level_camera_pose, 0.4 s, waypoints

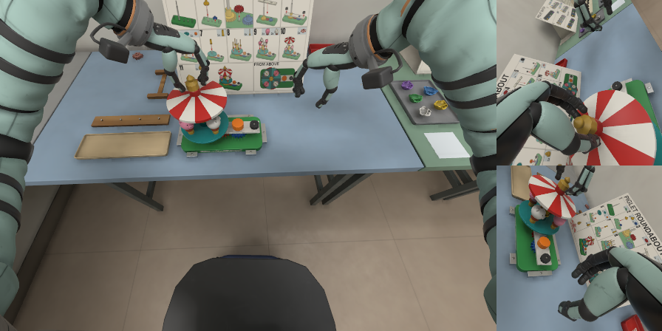R 126 259 296, 0 100 0, -70 0 72, 35, tips 12 15 105, 20 63 105, 5 63 105. L -121 251 331, 0 100 0, -83 0 -56, 33, tips 14 -16 105, 20 -62 105, 5 -62 105. Base. Head 1 46. Camera 438, 0 89 46, 100 0 0
R532565324500600500430500572035t500500500i500500500m500500500 L470563333500600500417500444033t500500500i500500500m500500500 B500500500 E500500

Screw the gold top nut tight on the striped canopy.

R531565324500600500430500572035i500499500 L470558333500600500417500444032t500499500m500499500
